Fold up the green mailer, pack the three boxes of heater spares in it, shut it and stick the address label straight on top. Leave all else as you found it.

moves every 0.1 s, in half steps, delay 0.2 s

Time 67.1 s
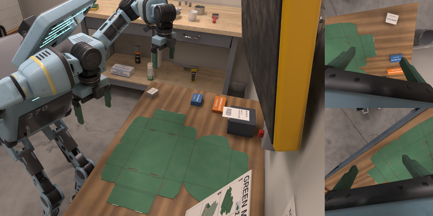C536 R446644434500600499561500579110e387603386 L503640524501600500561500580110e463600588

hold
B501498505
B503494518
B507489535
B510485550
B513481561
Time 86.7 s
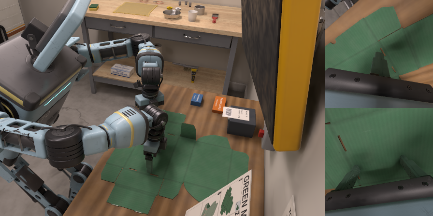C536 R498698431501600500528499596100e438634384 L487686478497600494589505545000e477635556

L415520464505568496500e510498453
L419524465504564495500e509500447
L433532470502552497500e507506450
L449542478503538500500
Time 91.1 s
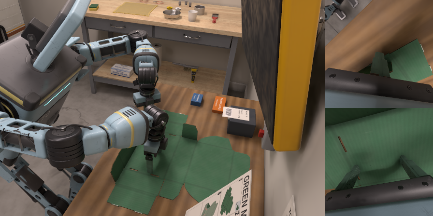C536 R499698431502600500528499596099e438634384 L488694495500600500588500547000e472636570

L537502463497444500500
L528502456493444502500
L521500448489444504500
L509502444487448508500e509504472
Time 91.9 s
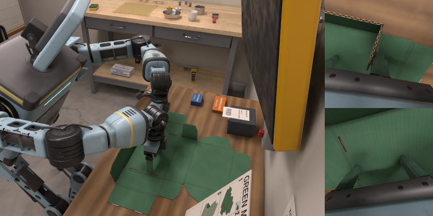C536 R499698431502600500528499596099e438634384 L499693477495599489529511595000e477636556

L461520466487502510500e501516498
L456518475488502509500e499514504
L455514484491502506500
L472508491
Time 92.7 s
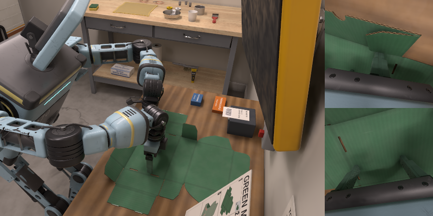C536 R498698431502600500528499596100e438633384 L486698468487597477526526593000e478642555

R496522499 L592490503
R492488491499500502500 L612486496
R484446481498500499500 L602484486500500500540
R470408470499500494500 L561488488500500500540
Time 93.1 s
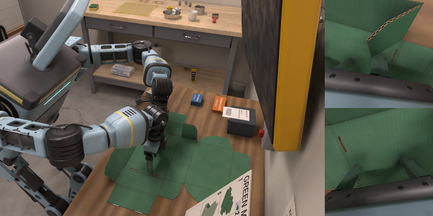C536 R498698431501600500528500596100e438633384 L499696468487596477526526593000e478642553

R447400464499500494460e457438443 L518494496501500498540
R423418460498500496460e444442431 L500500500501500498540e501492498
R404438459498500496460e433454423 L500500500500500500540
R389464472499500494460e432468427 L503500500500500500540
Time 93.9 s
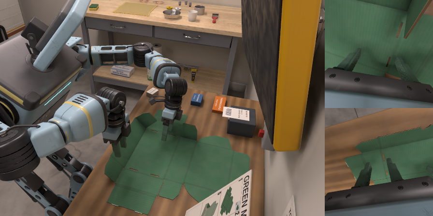C536 R465674420510600498529499596031e417617360 L509694465488597479526523594093e479641545

R445582487493502480500 L489534464522500487500
R489594482489502467500 L498542486
R522580477488500459500 L500536497
R550550470492498467500e498526489 L499532502503500500500
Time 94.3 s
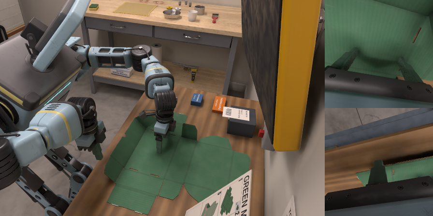C536 R449685419522597493529501596000e410618353 L506698456500600500528500596099e479638529

R569522464496498485500
R569502464504500515500
R563500465512502544500 L497534500503502502500
R564508470516502559500
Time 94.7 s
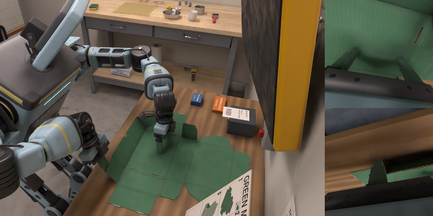C536 R459693413539591489528500596000e410623350 L506698456501600499527501596100e479638528

R561516478515502561500
R558522488510502540500
R555520506505500516500
R553502526507500500500e532504531
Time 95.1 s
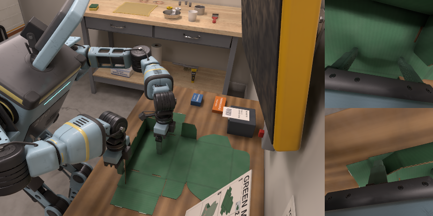C536 R471691409503600499529500596000e414624354 L506699456501600499527501596100e479638527

R550500537512500497500e527504527 L500532500
R542500541517500497500
R528502543516500499500
R515510546516500499500
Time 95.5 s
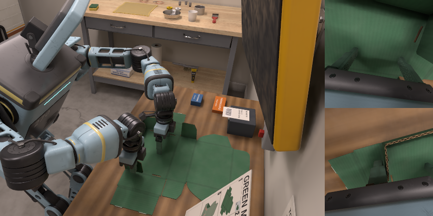C536 R481692415502600506529494596000e422627361 L506699456501600499527501596100e479638528

R509514549517500500500
R499518549516500502500
R489520549516498502500
R477518545514498501500e500508497
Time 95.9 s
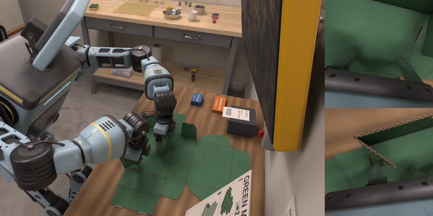C536 R484693425502598518529482594000e425631364 L506699456501600499527501596100e479638528

R471514536510500500500e496502495
R480508520
R495504506502500501500
hold
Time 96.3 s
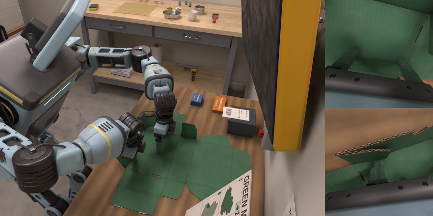C536 R478696434502597526528474593000e426633364 L506699456501600499527501596100e479638528

hold
R535502476496498502500
R569498451490498500500
R584492427487498500500
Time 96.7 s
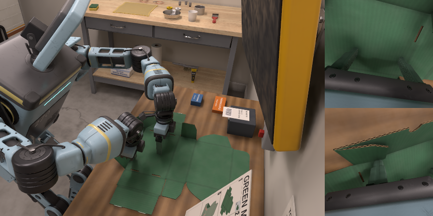C536 R478696434501597526528475593000e426633364 L506699456501600499527501596100e479638528

R577490413484498501500e516490522
R556490397483498500500 Le500506497
R536488387483498500500
R543488385483500500500
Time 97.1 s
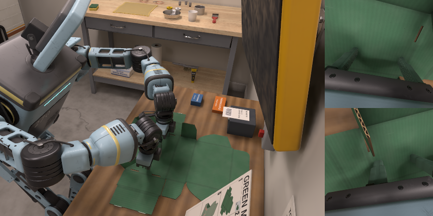C536 R494694418500599516527484595000e429633368 L506699456501600499527501596100e479639528

R555498396484500501500
R563510415484498501500
R558528438487498500500
R537540467
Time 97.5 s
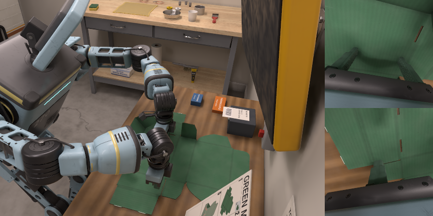C536 R503692394500600505526495596000e429632369 L506699456501600499527501596100e479637528

R516542492
R509526514
R510510527
R511508526
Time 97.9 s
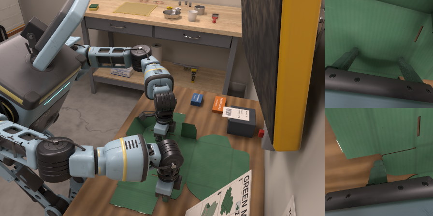C536 R509699389500600500525500597000e434638375 L506699456501600499527501596100e479637528

R509508524
hold
hold
R507490518
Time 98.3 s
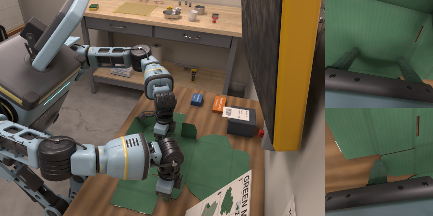C536 R510699389500600498526502596000e435638377 L506699456501600499527501596100e479638528

R506474515508498499500
R507464518521498495500e489482484
R509468522533498492500
R509476524540500490500
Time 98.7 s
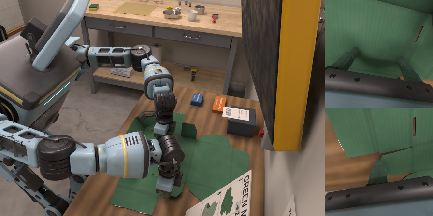C536 R510695390500600500526500597000e435637377 L506699456501600499527501596100e479637528

R510478527540500490500
R510482527540500490500
R510486530537500490500
R512494541524500491500
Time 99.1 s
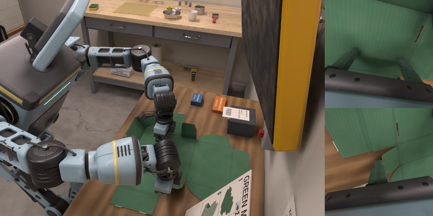C536 R510688393507596526525473593000e431636370 L506699456501600499527501596100e479638528

R517502555506502492500
R520502564488502493500e513484520
R520490560475504494500e516464532
R519498559472504494500e520468540
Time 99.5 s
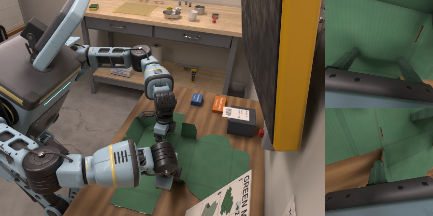C536 R513687401514592537523461589000e429639367 L506699456501600499527501596100e479638528

R518512553472504494500e524474545
R515524546474502495500
R513532540478502496500
R510540530483502500500
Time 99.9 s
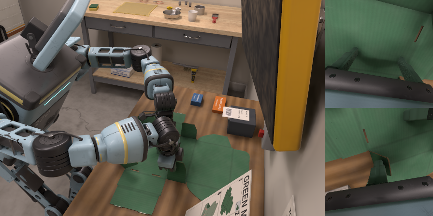C536 R516687414519597516525479595000e434633376 L506699456501600499527501596100e479638528

R508540523486500502500
R506526512
R505512504
hold
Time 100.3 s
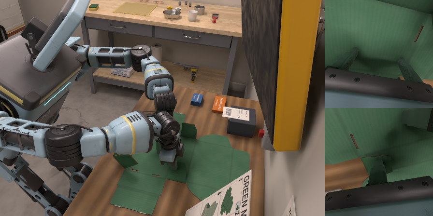C536 R517694420519598504525491596000e438633384 L506699456501600499527501596100e479638528

hold
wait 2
R504504498
R507506498
hold
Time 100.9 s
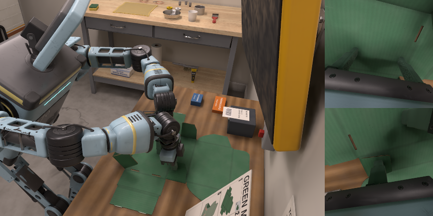C536 R518694420519598504525491596000e438634385 L506699456501600499527501596100e479638528

hold
R504504498
hold
R512500494498500499500
R536488482494500495500
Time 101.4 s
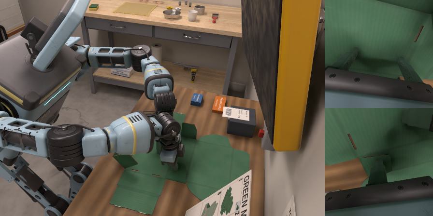C536 R518695420519598504525491596000e438634385 L506699456501600499527501596100e479638528

R558478468490500490500
R565476459487502488500
R556478452487502488500
R532482447490500490500
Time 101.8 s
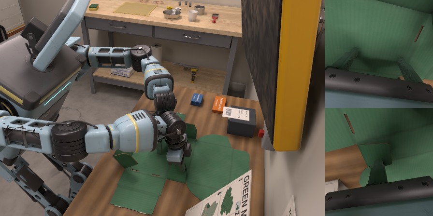C536 R526691415524597499525495597000e440634390 L506699456501600499527501596100e479638528

R511488448495500494500
R502496467497500498500
Re496492495
hold
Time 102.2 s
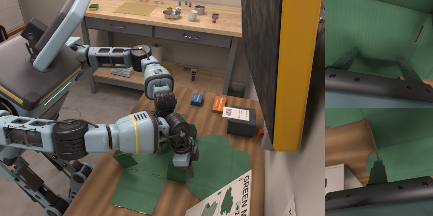C536 R531687405530595493525499597000e440634391 L506699456501600499527501596100e479638528

hold
hold
hold
R488500503
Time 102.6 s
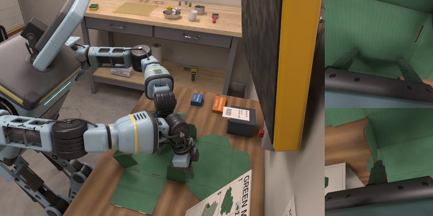C536 R531687405530595492525500597000e440633391 L506699456501600499527501596100e479638528

R471496506
R466484505
R468478506
R466480509
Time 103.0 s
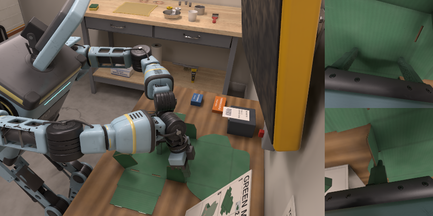C536 R527685405531595492525500597000e438631386 L506699456500600499528501596100e479637528

R463482510
R459486512e479468475
R455490514e477472473
R452496514e480482473
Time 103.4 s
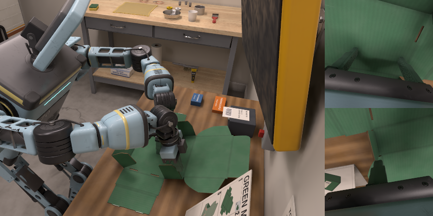C536 R520680407531595492525500597000e434626380 L506699456500600499529501596100e479638527

R453506513e482490474
R457510511500500503500e481488476
R461516509500500500500
R470520507498500499500
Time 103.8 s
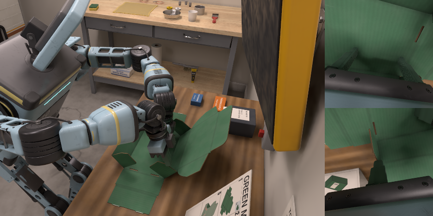C536 R510677410531595492525500597000e429620374 L506699456500600499529501596100e479638527

R475524507498500499500
R480526503
R486526502
R496524499
